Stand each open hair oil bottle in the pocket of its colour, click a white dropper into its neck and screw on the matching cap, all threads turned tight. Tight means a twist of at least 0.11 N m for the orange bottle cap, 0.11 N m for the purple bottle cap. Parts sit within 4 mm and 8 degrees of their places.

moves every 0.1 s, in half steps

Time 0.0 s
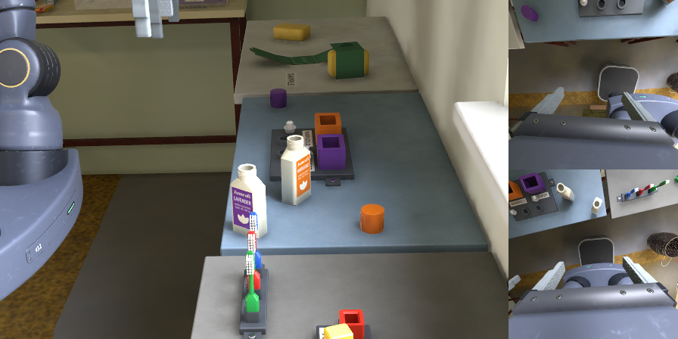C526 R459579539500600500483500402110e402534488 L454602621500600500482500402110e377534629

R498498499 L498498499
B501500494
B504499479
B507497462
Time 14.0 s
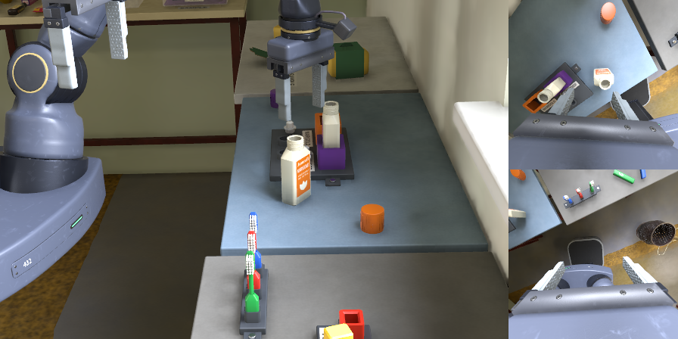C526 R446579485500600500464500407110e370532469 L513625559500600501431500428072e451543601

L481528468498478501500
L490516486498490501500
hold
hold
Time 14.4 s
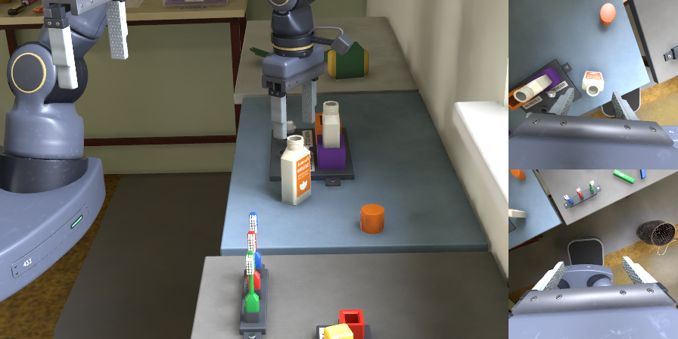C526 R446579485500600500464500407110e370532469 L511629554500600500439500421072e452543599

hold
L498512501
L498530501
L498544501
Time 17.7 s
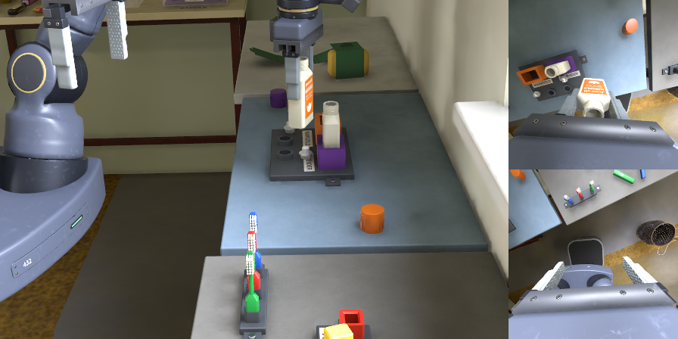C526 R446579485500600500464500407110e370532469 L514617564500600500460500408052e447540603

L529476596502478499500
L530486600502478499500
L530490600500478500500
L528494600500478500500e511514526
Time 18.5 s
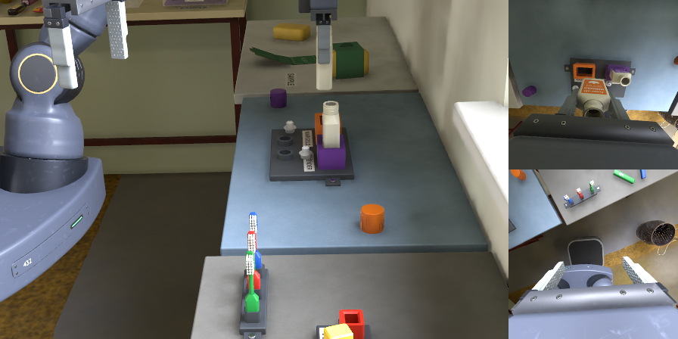C526 R446579485500600500464500407110e370532469 L528617608499600500493500400052e451546612

L511578540
L503568518
L499548504
L498520499
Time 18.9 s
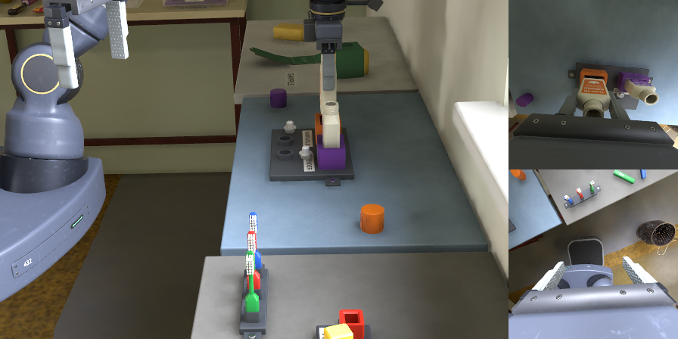C526 R446579486500600500464500407110e370532469 L530632614499600500495500400052e455550614

hold
hold
hold
L498498499
L498502499
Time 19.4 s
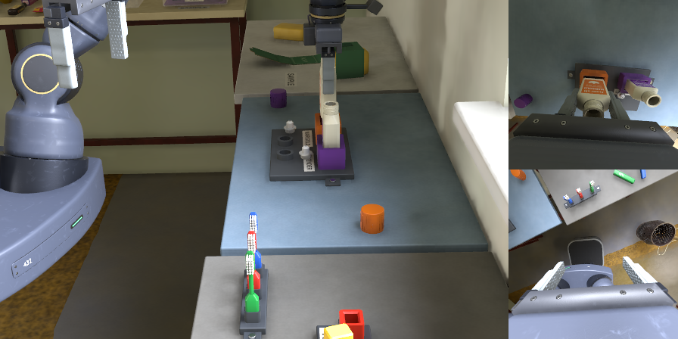C526 R446579486500600500464500407110e370532469 L530632614500600500495500400052e455550614

L498508499
L498514499
L498516501
L498524501
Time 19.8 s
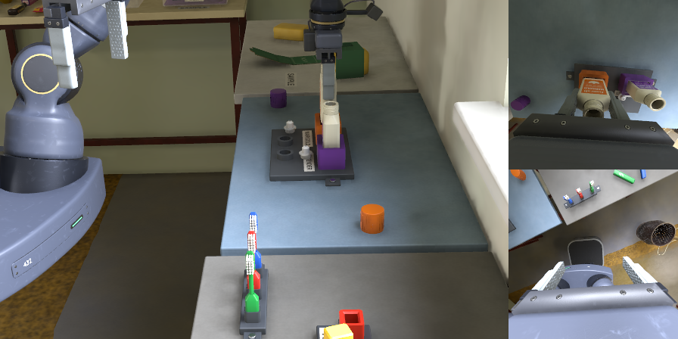C526 R446579486500600500464500407110e370532469 L530635614499600500495500400052e456551614

L498536499499500498500
L498540499
L496532499
L496520499
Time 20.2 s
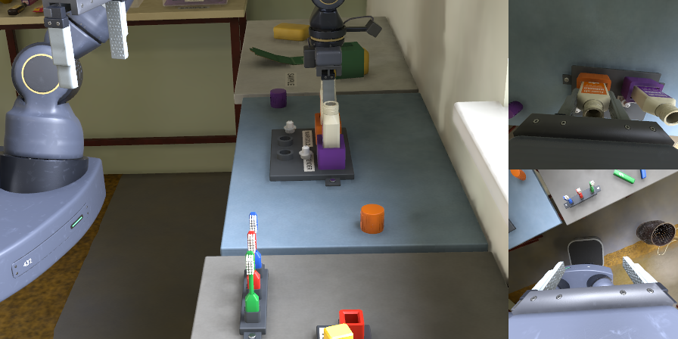C526 R446579486500600500464500407110e370532469 L530644614500600500495500400052e458553615

L498506501
hold
hold
L498500499500500500520
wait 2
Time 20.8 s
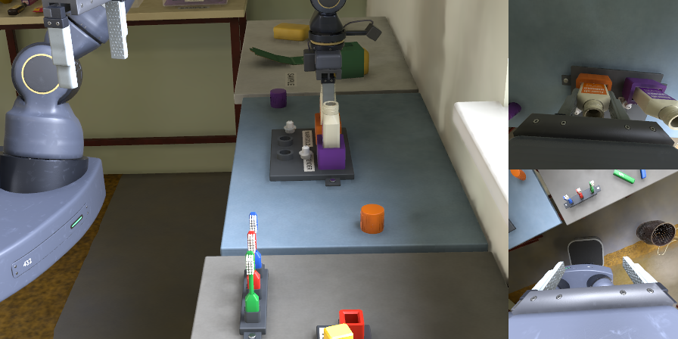C526 R446579486500600500464500407110e370532469 L530645614500600500495500400052e459553615

hold
hold
hold
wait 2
L498480501
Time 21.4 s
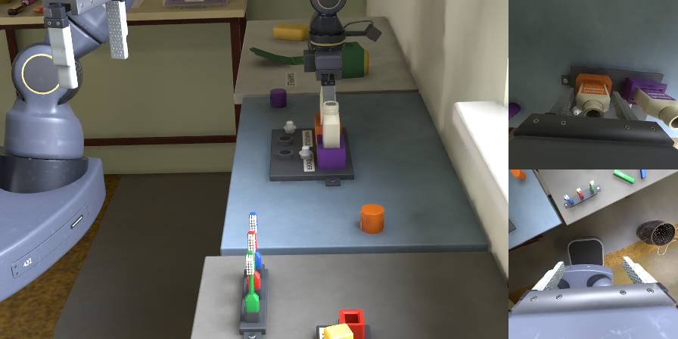C526 R446579486500600500464500407110e370532469 L530645614500600500495500400072e459553615

L498460501
L496436501
L488422503
L468438513
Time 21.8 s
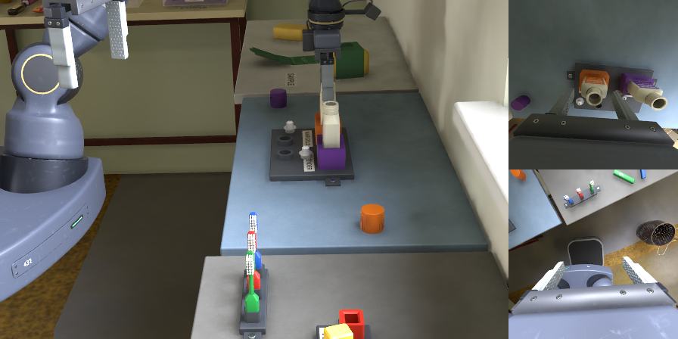C526 R446579486500600500464500407110e370532469 L529633614500600500495500400072e454549614

L451468524
L443516533
L444554530
L451570526
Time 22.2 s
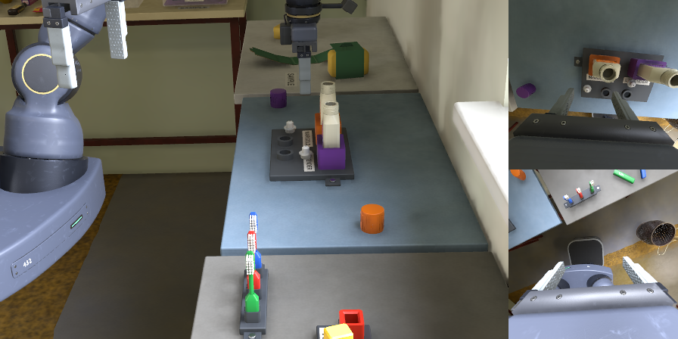C526 R446579486500600500464500407110e370532469 L518635620500600500495500400072e446544617

L458568522500500500460
L471556514500500500460
L485536506502500499460
L494518502
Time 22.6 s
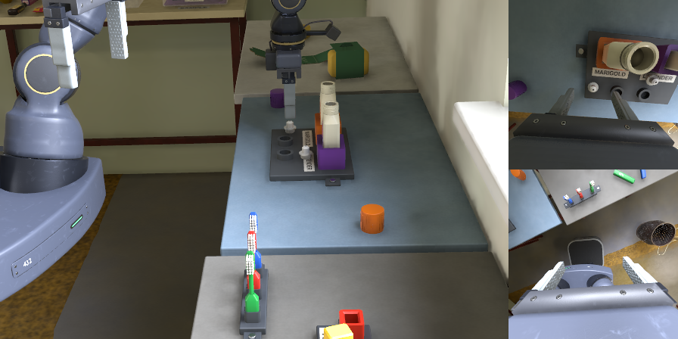C526 R446579486500600500464500407110e370532469 L512647624500600500495500400072e447545619

L498504499500500500500
L498498499500500500468
hold
hold
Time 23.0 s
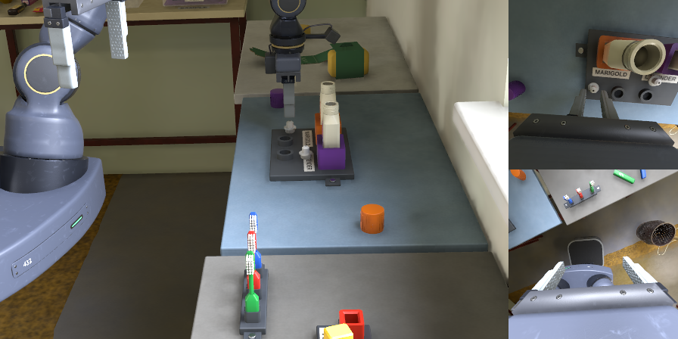C526 R446579486500600500464500407110e370532469 L512648624500600500495500400027e447546619

hold
L498514499
L498528499
L498530501
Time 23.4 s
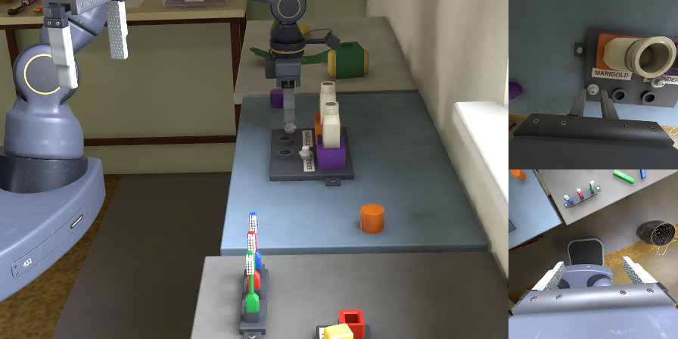C526 R446579486500600500464500407110e370532469 L512652624500600500495500400027e448547619

L498522501
L498512501
hold
hold
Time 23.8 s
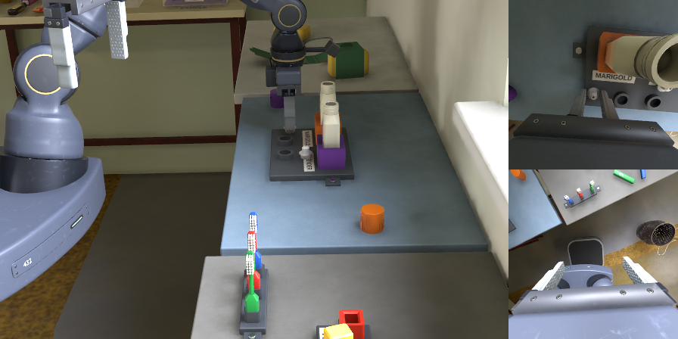C526 R446579486500600500464500407110e370532469 L512655624500600500495500400027e450548619

L498498499500500500473
hold
hold
hold
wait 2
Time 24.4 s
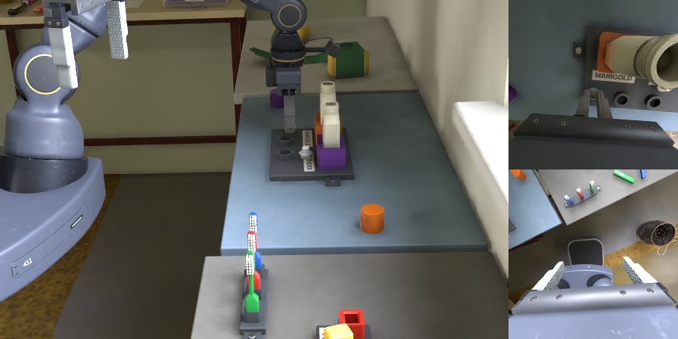C526 R446579486500600500464500407110e370532469 L512655624500600500495500400012e450548619

hold
hold
L498480501
L498460499
L499436498
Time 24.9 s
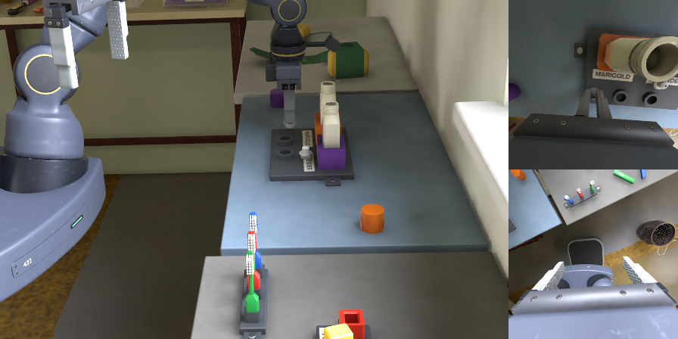C526 R446579486500600500464500407110e370532469 L512651624500600500495500400011e448546619

L505418496
L512410490
L521410486
L536414480
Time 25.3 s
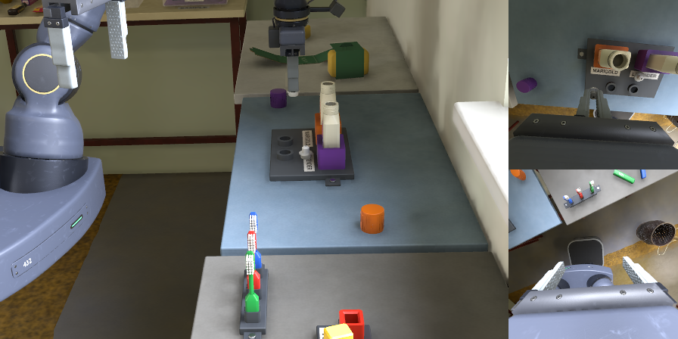C526 R446579486500600500464500407110e370532469 L515633622500600500495500400011e443542618

L550426471
L561450464
L561476464
L541504476
